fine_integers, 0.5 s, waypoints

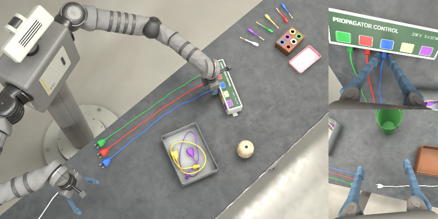R 462 -379 244, 34 0 -94, 0 -100 0, 124. L 684 377 36, 9 10 -99, 72 -70 0, 16. Camera 974 -544 2145, -20 32 -93, 88 47 -3
46201,-37947,24385,-30935,-23,-5354,12400,68397,37705,3600,-28377,-12002,-1908,1629

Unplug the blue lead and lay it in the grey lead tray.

46109,-37997,24409,-30930,-21,-5368,12400,62001,25408,17140,-29338,-7103,-5057,841
